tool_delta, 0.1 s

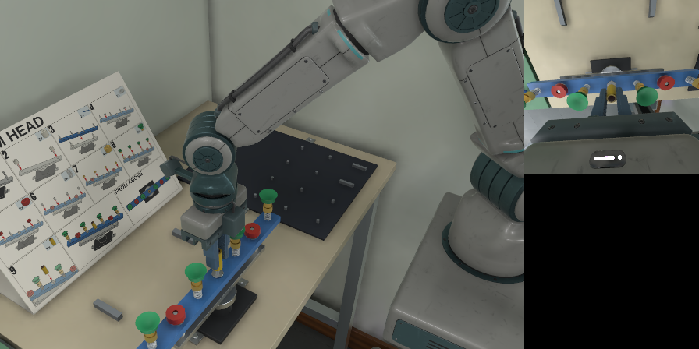R -61 603 572, 0 100 1, 51 -1 86, 16. Base. Camera 738, 1 60 80, 100 -2 0

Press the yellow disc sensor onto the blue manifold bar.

R500500504500500500484 B500500500
